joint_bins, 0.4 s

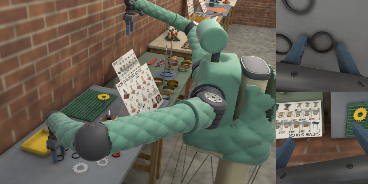R joints 142 78 -116 104 -73 112 -153, 609 -591 1260, 0 0 -100, 0 100 0, 110. L joints 102 51 -120 106 92 -69 43, 752 296 835, 0 0 -100, 17 99 0, 55. Torso joints 618. Base. Camera 188 1299 1738, 16 -88 -44, -98 -20 4

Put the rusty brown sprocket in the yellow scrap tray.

128 128 128 128 128 128 128 255 139 122 132 137 138 119 140 220 128 128 128 128
